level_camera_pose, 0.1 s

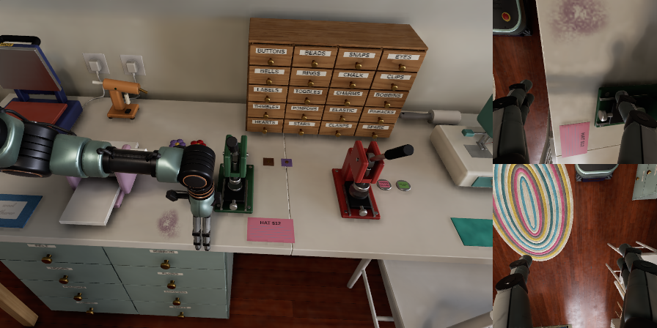R 143 426 -219, 0 100 0, 4 0 100, 126, tips 0 -75 146, 12 74 147, -12 74 147. L -83 699 493, 1 99 16, 8 -16 98, 126, tips 0 72 146, 12 -71 147, -12 -71 147. Camera 749, 2 71 71, 100 -3 0
R536607195500600500504500600126t500500500i500500500m500500500 L479675373501599516508484598126t500500500i500500500m500500500

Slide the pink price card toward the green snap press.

L488676369504595530512470595126t500504499i500498500m500498500
